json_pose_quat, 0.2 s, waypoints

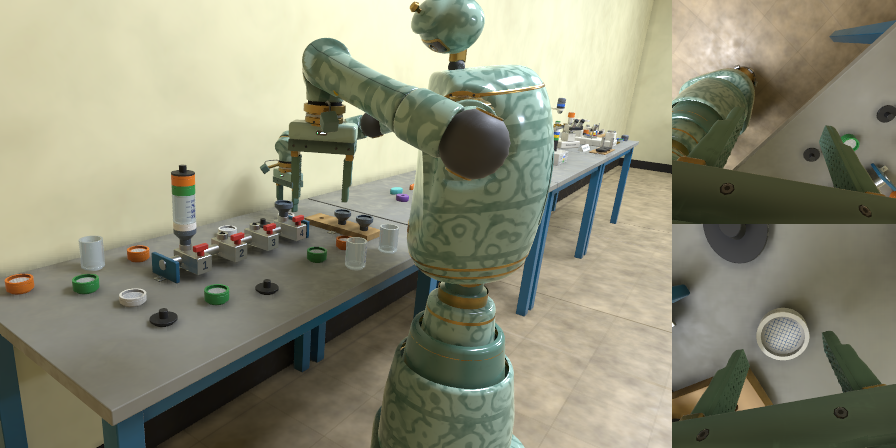R 563 -415 53, 0 0 -100, 76 -65 0, 73. L 319 397 318, 0 0 -100, 100 3 0, 74. Base. Camera 180 1270 542, 12 -95 -30, -99 -14 5
{"right": {"position": [0.563, -0.415, 0.053], "rotation": [0.003, -0.908, -0.419, 0.000], "gripper": 0.073}, "left": {"position": [0.319, 0.397, 0.318], "rotation": [0.001, -0.698, -0.716, 0.001], "gripper": 0.074}, "base": [0.000, 0.000, 0.000]}

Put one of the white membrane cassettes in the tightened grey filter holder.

{"right": {"rotation": [0.003, -0.912, -0.411, 0.002]}, "left": {"position": [0.319, 0.397, 0.317]}}
